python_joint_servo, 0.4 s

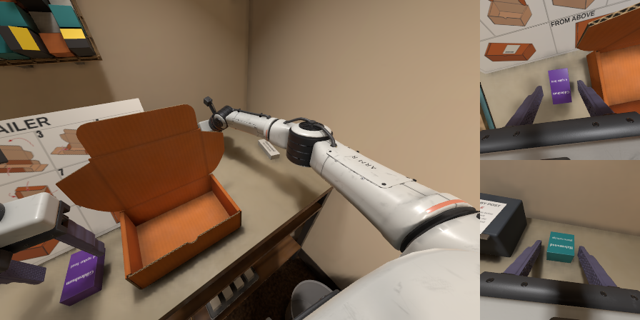R joints 83 16 -90 35 72 -30 18, 848 -186 845, 81 15 -57, 18 -98 0, 83. L joints 122 51 -109 126 -80 81 -104, 392 196 888, 17 1 -98, 6 -100 0, 78. Torso joints 237. Base. Camera 148 -38 1219, 71 -34 -62, -44 -90 0
right.servo_j([1.456, 0.271, -1.568, 0.611, 1.263, -0.527, 0.322])
right.gripper.move(0.083)
left.servo_j([2.132, 0.890, -1.904, 2.205, -1.396, 1.416, -1.819])
left.gripper.move(0.078)
torso.move(0.237)
base.move(0.000, 0.000, 0.000)

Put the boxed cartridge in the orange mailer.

right.servo_j([1.463, 0.269, -1.629, 0.606, 1.306, -0.498, 0.335])
right.gripper.move(0.047)
base.move(0.000, 0.000, 0.001)
